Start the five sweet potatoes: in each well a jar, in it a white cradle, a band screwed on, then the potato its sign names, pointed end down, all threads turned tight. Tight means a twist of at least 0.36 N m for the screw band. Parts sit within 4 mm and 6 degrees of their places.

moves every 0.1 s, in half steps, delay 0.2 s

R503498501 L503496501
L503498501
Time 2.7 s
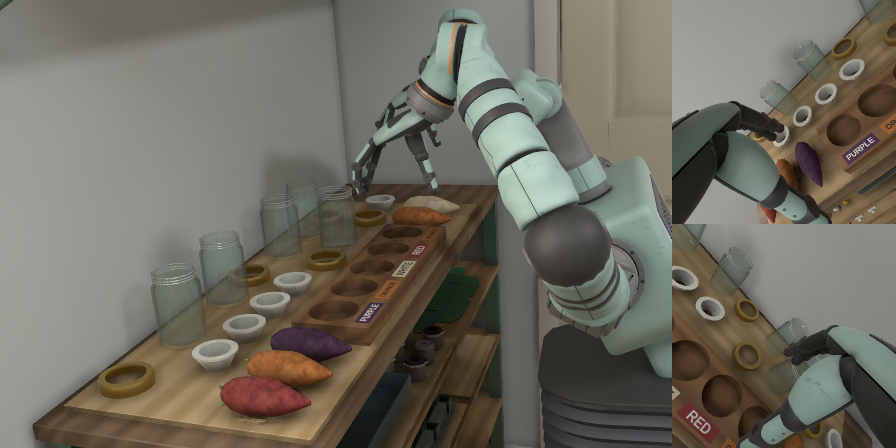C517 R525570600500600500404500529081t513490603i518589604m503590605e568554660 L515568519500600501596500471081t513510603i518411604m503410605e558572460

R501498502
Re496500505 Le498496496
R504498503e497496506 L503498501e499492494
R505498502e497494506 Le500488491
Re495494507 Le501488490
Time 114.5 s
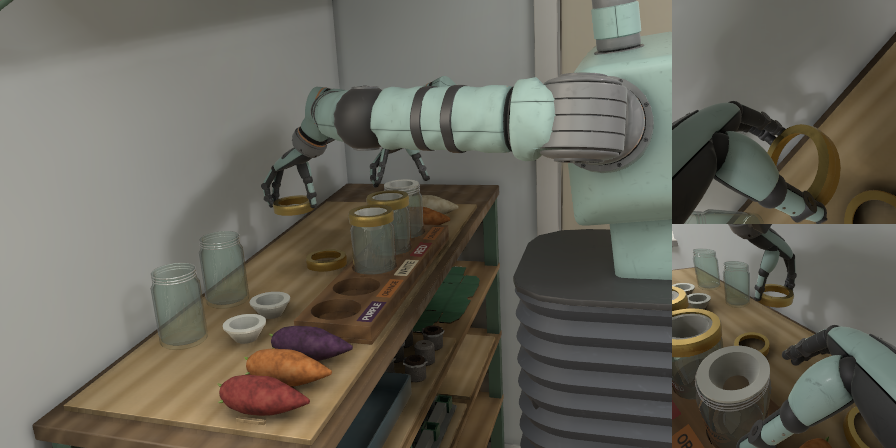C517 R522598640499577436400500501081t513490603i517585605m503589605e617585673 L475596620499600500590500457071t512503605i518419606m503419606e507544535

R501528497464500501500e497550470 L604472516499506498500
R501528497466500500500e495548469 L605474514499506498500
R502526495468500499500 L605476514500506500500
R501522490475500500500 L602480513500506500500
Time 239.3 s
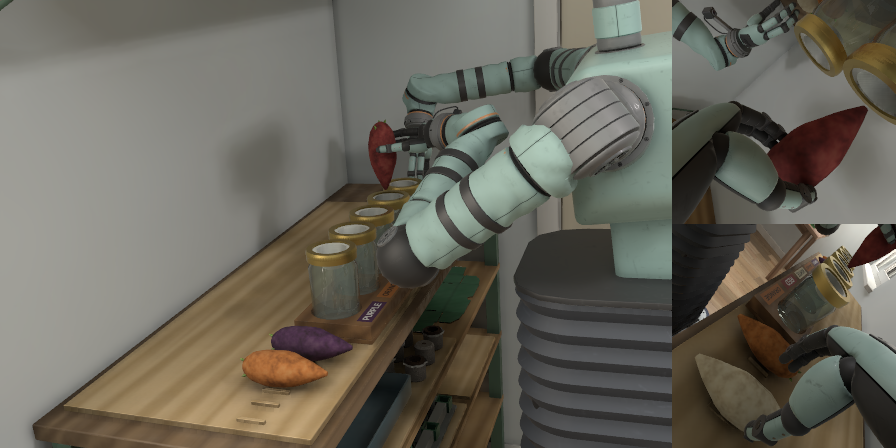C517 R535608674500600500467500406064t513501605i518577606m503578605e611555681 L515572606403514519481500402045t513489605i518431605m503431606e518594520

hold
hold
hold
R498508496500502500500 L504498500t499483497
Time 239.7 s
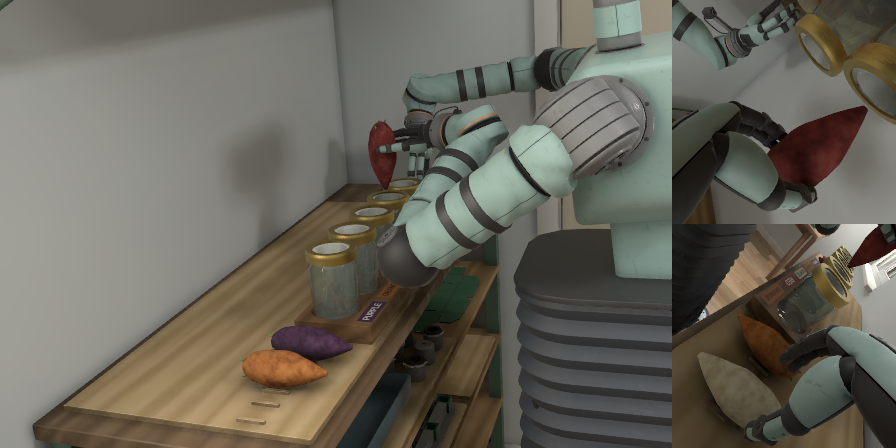C517 R535608674500600500467500406064t513501605i518577606m503578605e611555681 L515572606403514519481500402045t513489605i518431605m503431606e518594520

R495522496 L508502502
R494532497500502500500 L507512501
R494536497 L504522498
R495536496500502500500 L501530497
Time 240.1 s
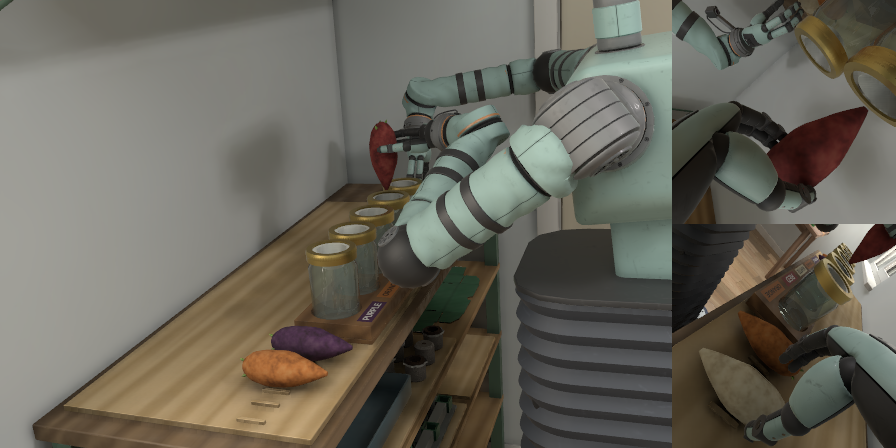C517 R534612674500600500466500406064t513501605i518577606m503578605e609558681 L516573607403514519481500402045t512489604i518431605m503431606e518595520

R498530496t500501500i500498500m500497500 L500536496
R500520496t500507500i500492500m500492500 L503542496
R501510497t500510500i500489500m500488500 L503544496
R501502497t500510500i500489500m500489500 L503534496e498502488
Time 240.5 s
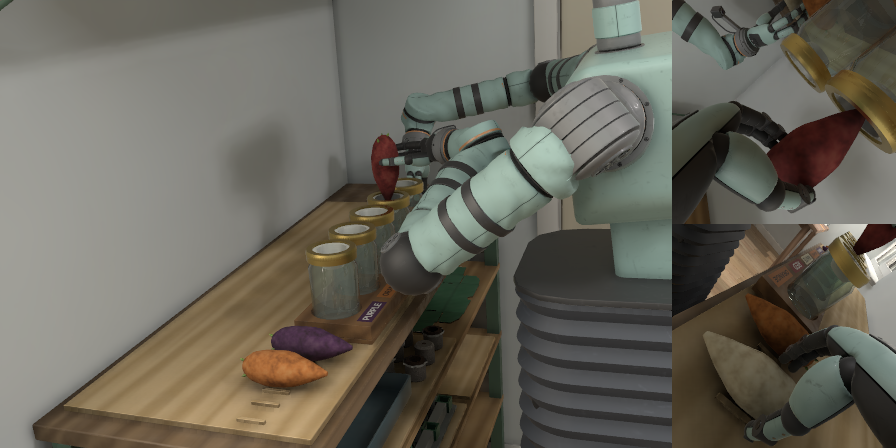C517 R533620674500600499465499406063t513502605i518576606m503576605e608562680 L516581607403514519481500402045t511489604i518431605m503431606e519598516

R501498497t500504500i500496500m500495500 L501524497t501488498i499509499m500504499
Rt500500499m500499500 L501510497t500496500i500503500m500501500
Rt500507499i500496499m500498499 L504500498t500501500i500499500m500499500
Rt501514499i499492499m500496499 L505496497t500501500i500498500m500498500
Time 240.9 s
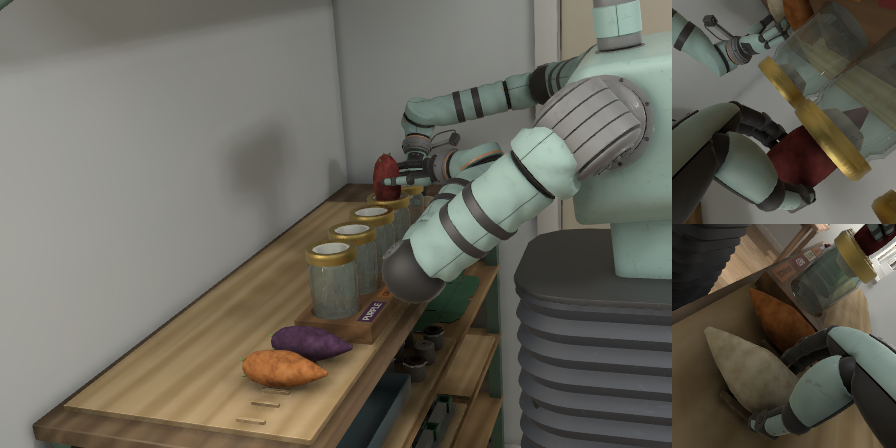C517 R533621674500600499465500406048t513508605i518567606m503567605e608563680 L516589607403514519481500402045t512489604i518431605m503431605e519598514

R504494498t501517499i499491499m500495499 L507496496t500501500i500498500m500498500
R503478496t501518498i500489499m500493499 L519494494t500502500i500497500m500497500
R501458497501500502500i500488498m500492499 L535490490t500506500i500495500m500494500
R501434493505498509500 L540484490499500498500t501509500i500493500m500493500
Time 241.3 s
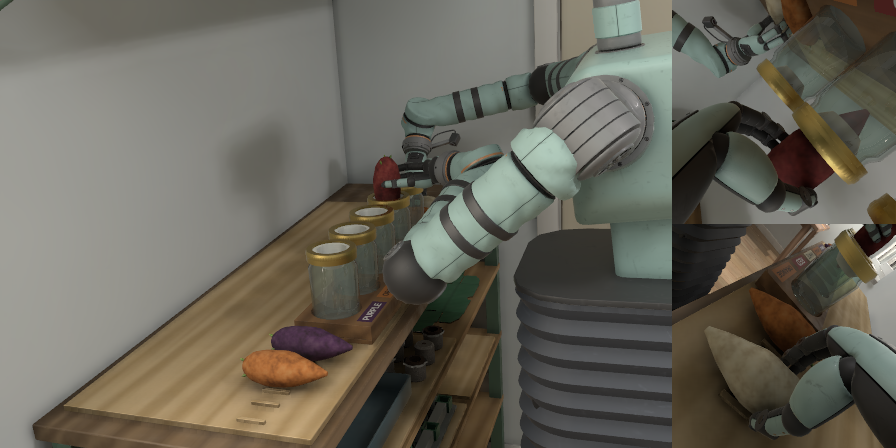C517 R533621674500600499465500406046t513509605i517567605m503567605e608562680 L517589607403514519481500402050t512491605i518429605m503429606e520599515

R501414486507496517500e524452507 L533476494500500496500t501507500i500495500m500496500
R498406471509492525500e531448506 L509452500499502489500t501503500
R493404454510488531500 L482428505497502481500e497482536
R486412437509488534500 L463412504496502475500e493470542
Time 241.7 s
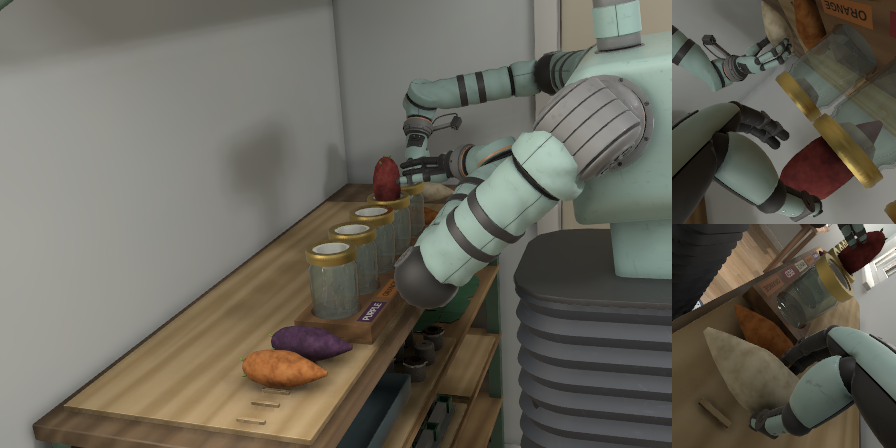C517 R533606672491600503467500406045t513509605i518566605m503566605e614552682 L524585606403517519481500402064t512499605i518423606m503423606e524602519

R481420424507488535500 L454406495494502472500e474448537
R481432415507488535500 L451422472494502472500e447436508
R478440409507488535500 L447444449495502473500e435438472
R476442406506488536500 L448474426495502473500e452470444
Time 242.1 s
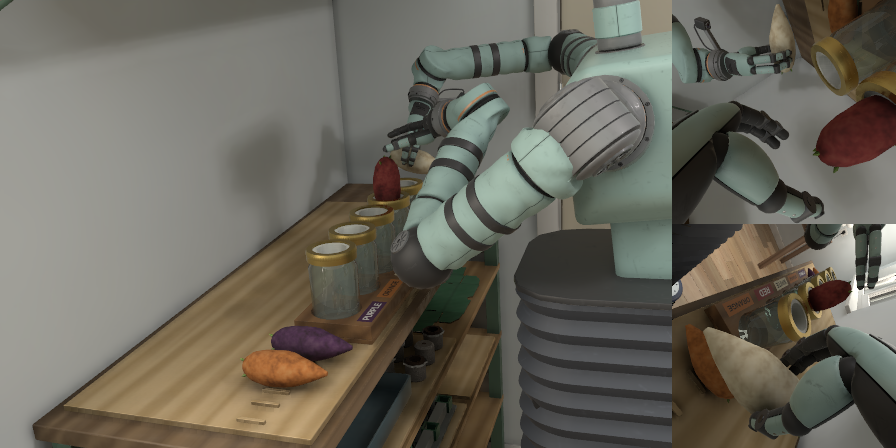C517 R529588658466594509476500403045t513509605i518566605m503566605e619545681 L515567606409537520479500402064t513499605i518422606m503423606e518591525

R476442406506488536500 L451500409494502472500
R477442408504486537500 L456518401493504470500
R477444408504486537500 L458528402492504468500
R477444408504488537500 L459532404492502468500
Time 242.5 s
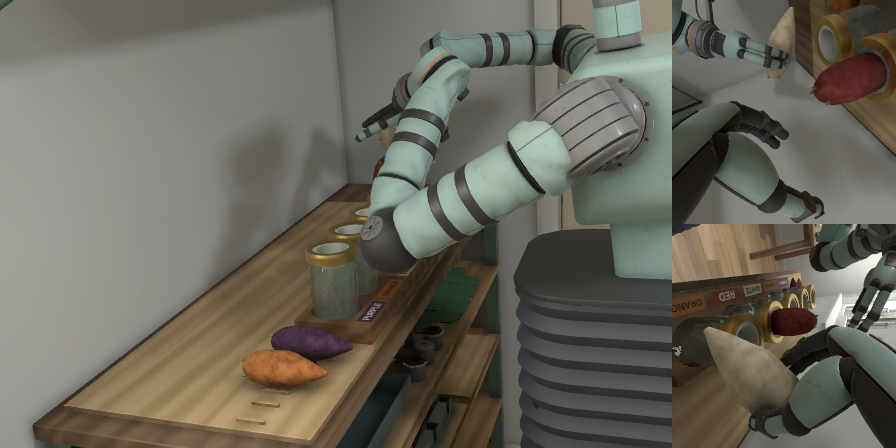C517 R523576639442581510484501401045t513509605i518566605m503566605e617545682 L504564589419556520477500403064t513499605i518422606m503423606e511590510

R477446408502488538500 L458532402492502468500e504514407
R477446410502488538500t499518498 L458534402490502469500e510512408
R477444410501488536500 L457534403490502469500e514506408
R477446408499486537500 L457534403490502469500e519500413
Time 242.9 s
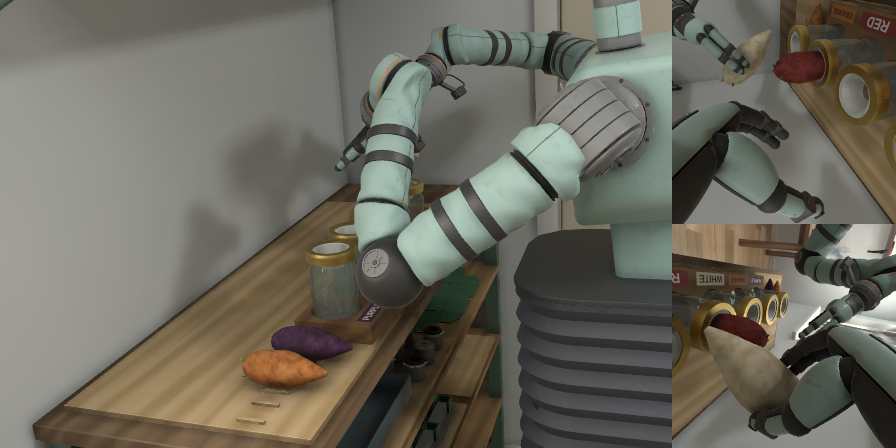C517 R517564619421561505493501400045t513508605i518566605m503566605e607549681 L495572568435574518474501403064t513499605i518422606m503423606e511592489

R477450408499486537500 L458532402490502469500e520496419
R477464410498488535500 L459532404490502469500e519492426
R478484417499490532500 L458532405490502469500e516486432
R482518433497490529500 L458532405490502469500e515480440
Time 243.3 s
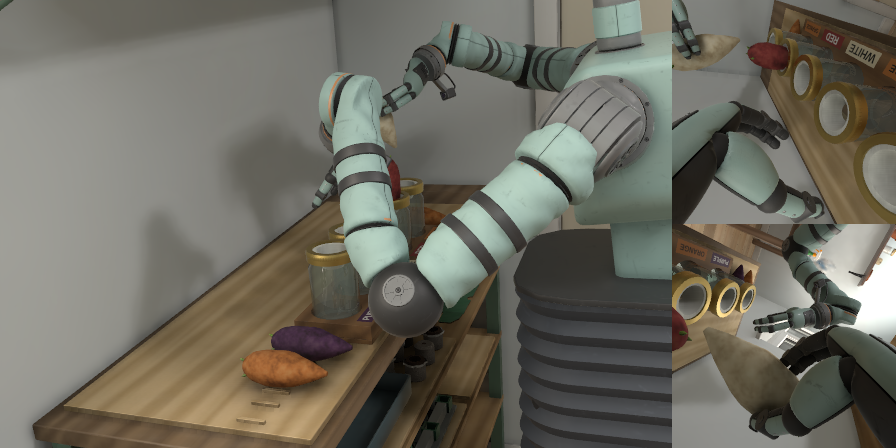C517 R511552599408538497503500400045t512508605i518566605m503566605e589556677 L486580547455588514472500404064t513499605i518422606m503423606e515592471

R487552450497490529500 L458532405490502469500e513476448
R496576472497490531500 L460532406489502472500e508472455
R503588489496490530500 L461532407489504472500e502468462
R504572498497494524500 L460534410488504470500e496464472
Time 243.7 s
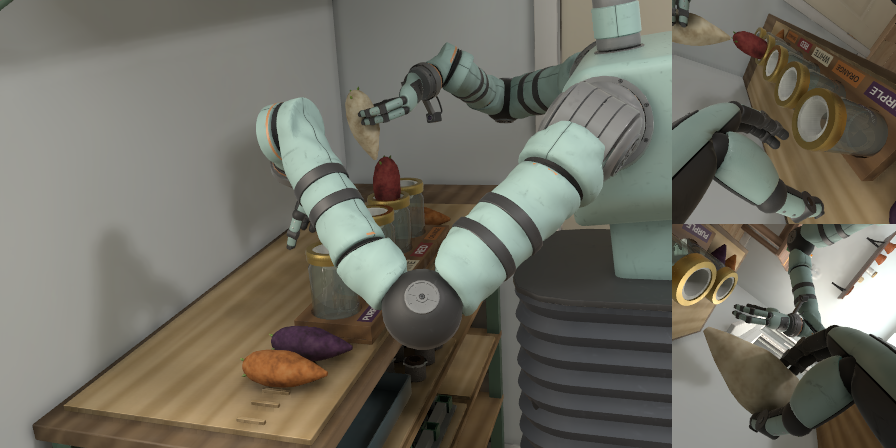C517 R506559585402516489511500401045t512508605i518566605m503566605e585578669 L477588525477597508470501405064t513499605i518422606m503423606e519587458

R503550501498496517500 L460540413488502470500e492464481
R503526501 L464552421487502473500e488474495
L471560434488502474500
R501498502500500500500 L482552458490502481500
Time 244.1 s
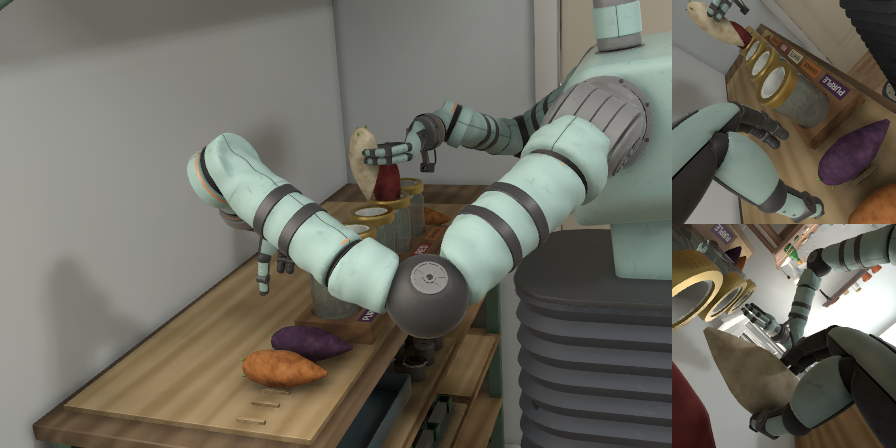C517 R506573584401500485515500401045t512508605i518566605m503566605e592588667 L469597505500600502468502405064t513499605i518422606m503423606e518580453

R503496501 L492540481492502489500
L501522497
L504504503497500499500
hold
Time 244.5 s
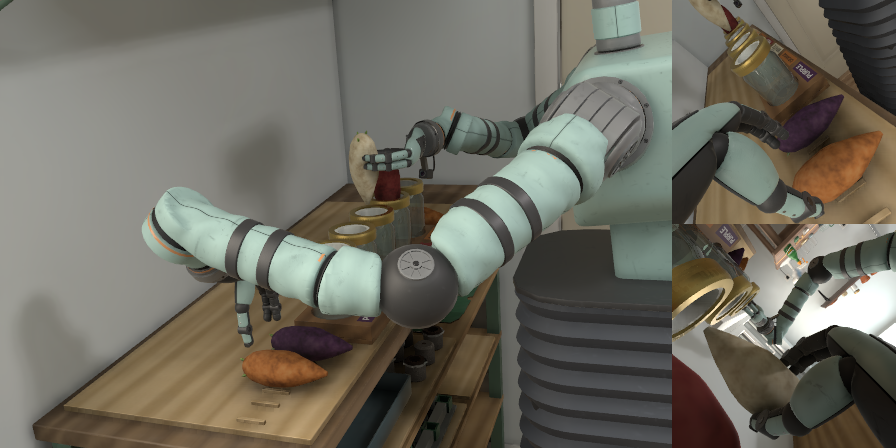C517 R506573584401500485515500401045t512508605i518566605m503566605e592588667 L465608497513599496466501406064t513499605i518422606m503423606e516579455

hold
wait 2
L504498503
L505498504
hold
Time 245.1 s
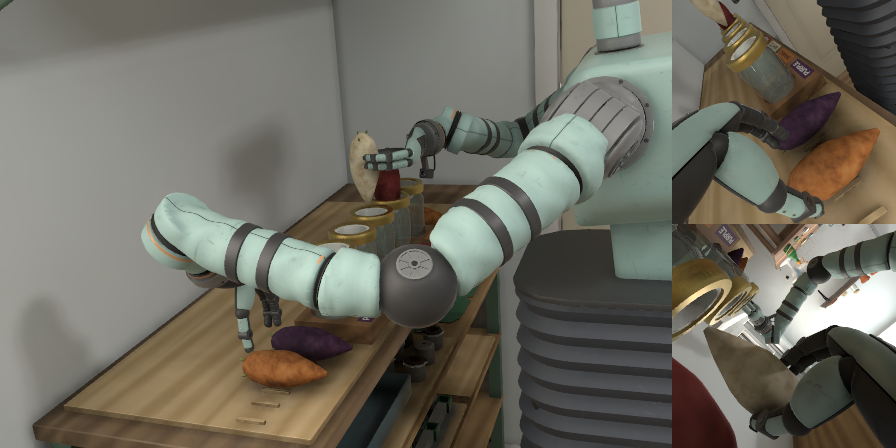C517 R506573584401500485515500401045t512508605i518566605m503566605e592588667 L465608497514599495466500406064t513499605i518422606m503423606e516579455

hold
R504510500 L505508502
R507522501 L507522501500502500500
R507532501 L509532500
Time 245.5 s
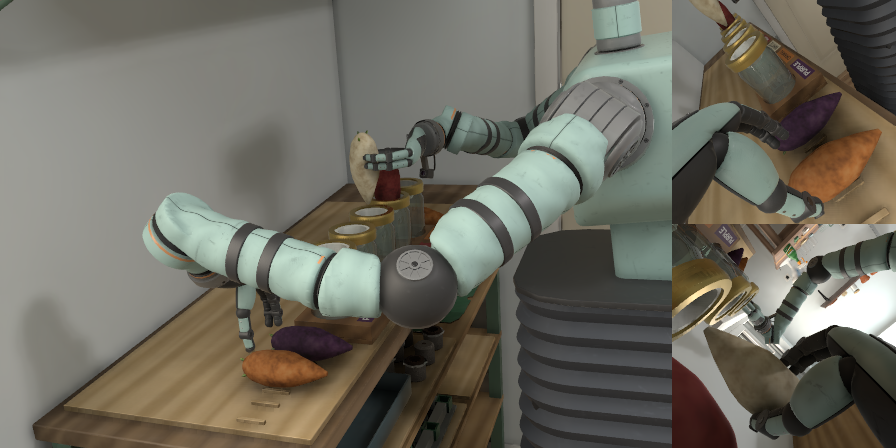C517 R506573584401500485515500401045t512508605i518566605m503566605e593589667 L465609498513599495466500406064t513499605i518422606m503423606e516580456

R504538500 L508536502500502500500
R504544500 L507534501
R503546501 L505530502501502502500t500498500i500502500m500502500
R503536501 L505520502t500492500i500507500m500508500
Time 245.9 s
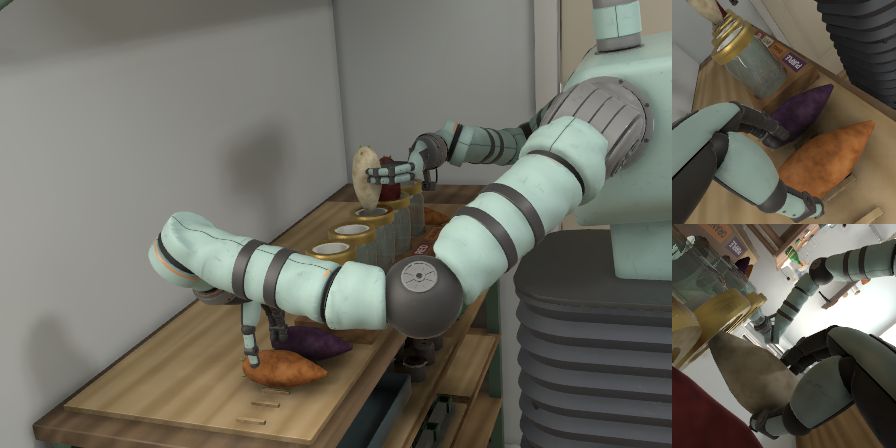C517 R507582584401500485515500401045t512508605i518566605m503566605e596592666 L467617498514599495465500406064t513499605i518422606m503423606e518585457

R503522501t500514499i500492499m501495499 L504510500t500489500i500511500m500512500e502514512
R504510500t500505500i500497500m500498500 Lt500489500i500511500m500511500e499508510
Rt500499500i500501500m500501500 L503498501t500497500i500502500m500501500
R505498502t500499500i500501500 Lt500491499i500503499m500501499
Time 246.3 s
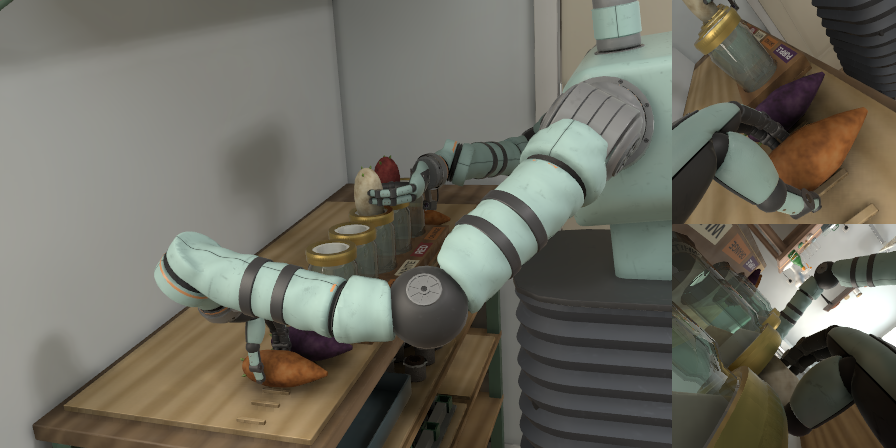C517 R507589584401500484516500401046t512508605i518566605m504566605e598594665 L467621498513599496464501407048t513492605i518431606m503431606e519588458

R507496501t500498500i500502500m500502500 Lt501484498i499507499m500503498
R520496503t500498500i500502500m500503500 Lt501484498i499509499m500505499
R535496506t500495500i500507500m500507500 L503494501t501483498i499512499m500508499
R543494508t500494500i500509500m500509500 L503478501i500512499
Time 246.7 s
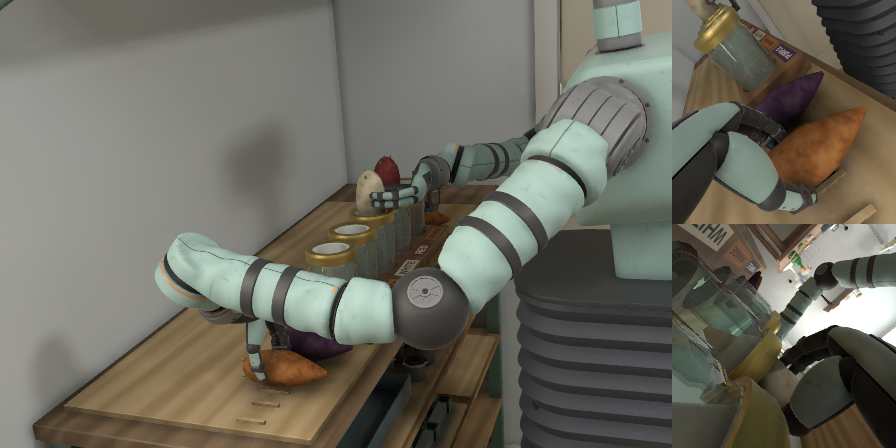C517 R508589584401500485515500401050t513506605i518568605m503568606e600594665 L467621498513599496464501407046t513489604i518431605m503431605e519588458

R543486508t500496500 L503460501
R534464509 L503446501501504506500
R523442513 L505436502505506513500
R519430526 L507428505510510522500
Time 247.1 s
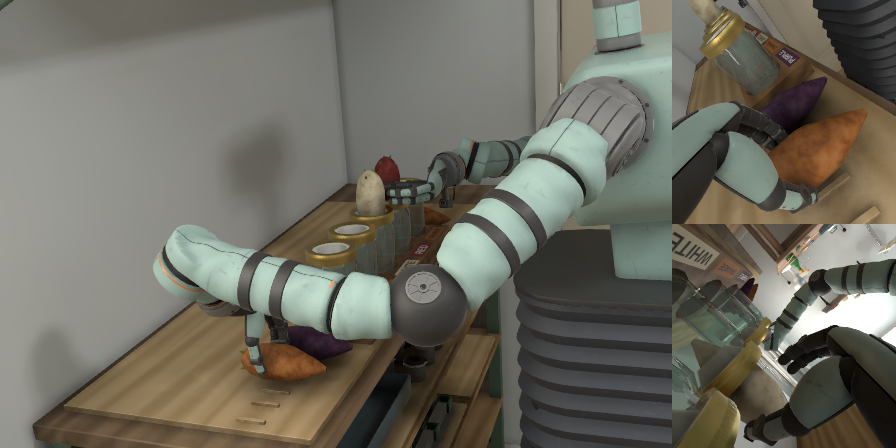C517 R517587586401500485515500401064t513501605i518577605m503577606e607593668 L467616498512599496464500407045t513490605i518432605m503432605e518584456

R522430540 L512426509513514529500
R522446558 L517428518516516530500e510504490
R521464573 L521430527516516530500
R516480571500502496500 L523436535516516530500
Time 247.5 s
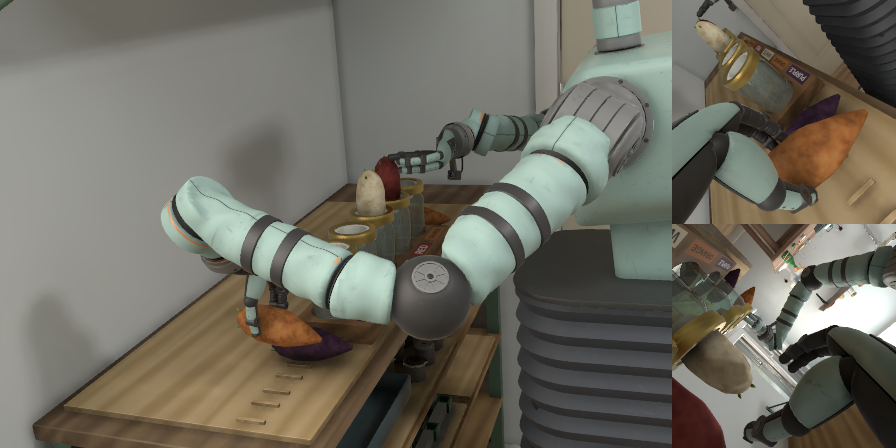C517 R521573593401501484516500401065t513500605i518577605m503577606e612577677 L468601500494600503456500410045t513490605i518432605m503432605e520582452

R510492561502504487500 L527440542518516529500
R506500553503506480500 L527450547520516528500
R505504552503510471500 L529458550521516527500e503536530
R506504549504512466500 L531464554521514527500
